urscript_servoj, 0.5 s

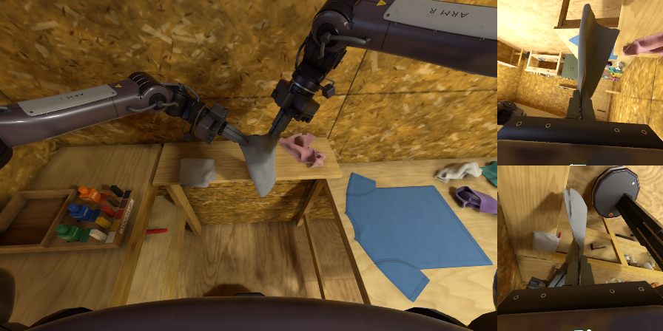R joints 117 29 -112 83 -69 49 -147, 517 -67 1283, -22 42 -88, -89 -46 0, 3. L joints 96 40 -107 84 -28 59 -117, 520 13 1253, -29 -86 -42, 96 -27 -11, 2. Torso joints 930. Base. Head 0 52. Camera 134 0 1635, 62 0 -79, 0 -100 0
servoj([2.0448, 0.5033, -1.9508, 1.4442, -1.1963, 0.8573, -2.5626]) # right
rq_move(249) # right
servoj([1.6747, 0.7002, -1.8607, 1.4724, -0.4872, 1.0251, -2.0334]) # left
rq_move(250) # left
set_torso([0.930])
set_base([0.000, 0.000, 0.0000])
set_head([0.0002, 0.9002])

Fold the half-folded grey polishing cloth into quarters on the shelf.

servoj([1.9879, 0.6283, -1.8737, 1.5613, -1.1128, 0.7468, -2.4494]) # right
rq_move(242) # right
servoj([1.7168, 0.7648, -1.8660, 1.5968, -0.4995, 0.8595, -2.0302]) # left
rq_move(255) # left
set_base([0.000, 0.000, -0.0002])
set_head([-0.0011, 0.9000])
